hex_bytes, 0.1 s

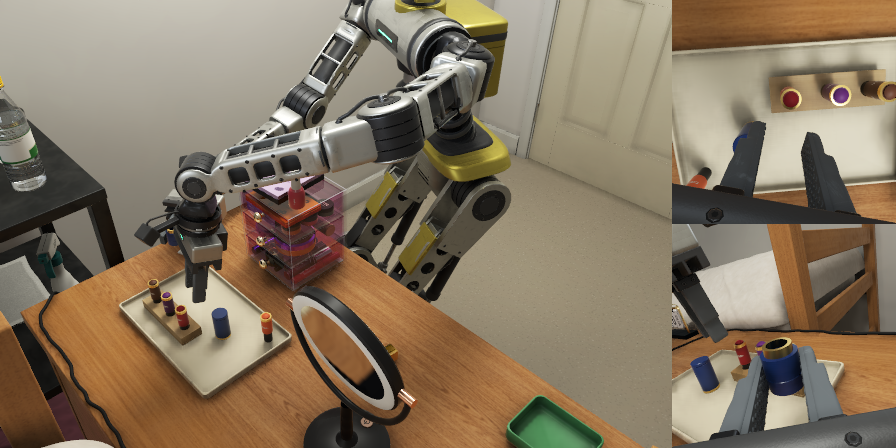R -311 703 895, -23 0 -97, -97 0 23, 25. L -243 694 749, -16 98 -8, -45 0 89, 31. Base. Camera 794, -1 60 80, 100 1 0

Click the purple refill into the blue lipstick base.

800800800800800800FFF89287E8337FB7FA816BC1800800800
